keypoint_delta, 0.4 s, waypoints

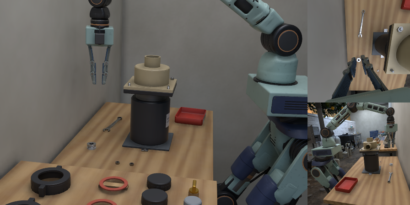R -181 336 1414, -1 100 0, 99 1 13, 20. Camera 571, 1 28 96, 100 -4 0

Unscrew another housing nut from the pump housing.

R590438558502499520499499484
